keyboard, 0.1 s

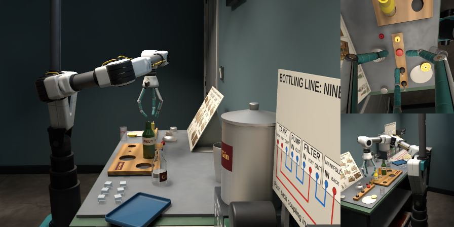R -101 323 1601, 1 100 -1, -77 1 63, 50, tips 0 -31 199, 27 16 199, -27 16 199. Base. Camera 481, 0 19 98, 100 2 0

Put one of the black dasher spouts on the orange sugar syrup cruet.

> a1 f9 w20 e1 x1
